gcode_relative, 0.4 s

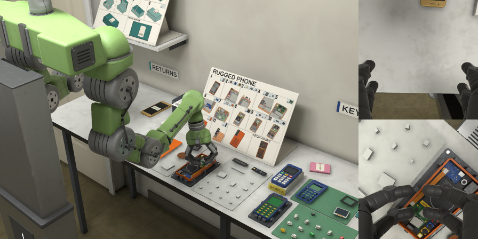R 485 -183 47, -2 -20 -98, -66 74 -13, 12, tips 18 -14 130, 18 14 130, -18 14 131, -18 -14 131. L 532 357 164, 0 0 -100, 0 -100 0, 126, tips 18 74 147, 18 -74 147, -18 -74 147, -18 74 147. Base. Camera -617 -1088 1077, 63 59 -50, 66 -75 -3

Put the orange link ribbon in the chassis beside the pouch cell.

T1 G91 G1 X12.1 Y-4.2 Z5.5 A-3.1 B2.8 C32.0 S11.6
